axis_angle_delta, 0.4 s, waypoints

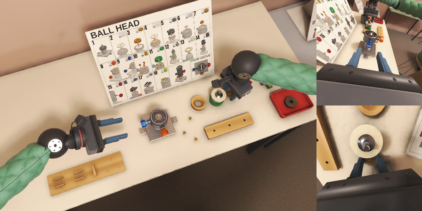R 639 -272 16, 0 0 -100, 95 30 0, 36. L 578 148 107, 9 -93 -35, -100 -9 0, 45. Camera 295 99 950, 36 -10 -93, -26 -97 0

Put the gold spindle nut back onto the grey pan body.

right position: 0.1 0.0 0.0; rotation: -0.40 0.91 -0.12 0.1; gripper: 1.4
